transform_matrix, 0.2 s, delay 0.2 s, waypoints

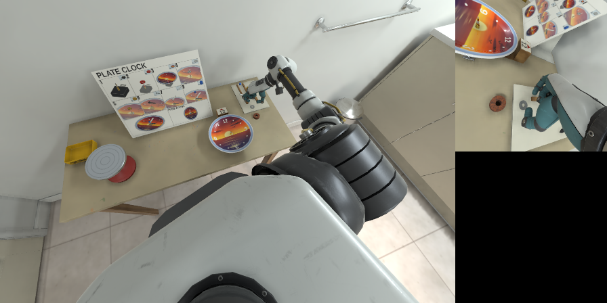R 435 -479 881, -1 0 -100, 67 74 0, 19, tips 17 23 106, 17 71 107, 6 43 74, -10 40 66, -22 39 59. Base. Head -35 65. Camera 42 -41 1505, 34 -24 -91, -57 -82 0
matrix: -0.743 0.669 -0.006 0.435 0.669 0.743 0.004 -0.479 0.007 -0.001 -1.000 0.881; gripper: 0.019; thumb: 0.017 0.023 0.106; index: 0.017 0.071 0.107; middle: 0.006 0.043 0.074; ring: -0.010 0.040 0.066; little: -0.022 0.039 0.059
base: 0.000 0.000 0.000
head: -0.610 1.133

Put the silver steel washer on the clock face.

matrix: -0.743 0.670 -0.006 0.437 0.670 0.743 0.002 -0.479 0.005 -0.003 -1.000 0.860; gripper: 0.018; index: 0.017 0.071 0.108; middle: 0.006 0.043 0.075; little: -0.021 0.039 0.059
head: -0.607 1.131
